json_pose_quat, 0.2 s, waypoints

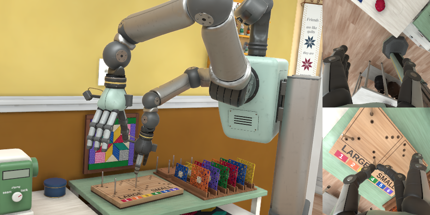R 533 -105 122, 20 -2 -98, 36 -93 9, 1, tips 0 -11 145, 23 88 141, 0 8 146, -23 87 141. L 341 445 382, 0 0 -100, 0 -100 0, 126, tips 0 76 145, 23 -74 147, 0 -74 147, -23 -74 147. Base. Camera -209 1371 635, 40 -91 -14, -91 -41 8
{"right": {"position": [0.533, -0.105, 0.122], "rotation": [0.027, 0.977, 0.188, 0.099], "gripper": 0.001, "thumb": [0.000, -0.011, 0.145], "index": [0.023, 0.088, 0.141], "middle": [0.000, 0.008, 0.146], "ring": [-0.023, 0.087, 0.141]}, "left": {"position": [0.341, 0.445, 0.382], "rotation": [0.001, 1.000, 0.000, -0.001], "gripper": 0.126, "thumb": [0.000, 0.076, 0.145], "index": [0.023, -0.074, 0.147], "middle": [0.000, -0.074, 0.147], "ring": [-0.023, -0.074, 0.147]}, "base": [0.000, 0.000, 0.000]}

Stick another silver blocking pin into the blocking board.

{"right": {"position": [0.536, -0.103, 0.116], "rotation": [0.032, 0.977, 0.188, 0.096], "gripper": 0.000, "thumb": [0.000, -0.004, 0.141], "index": [0.023, 0.088, 0.140], "middle": [0.000, -0.003, 0.141], "ring": [-0.023, 0.089, 0.140]}, "left": {"rotation": [0.000, 1.000, 0.000, 0.000]}}
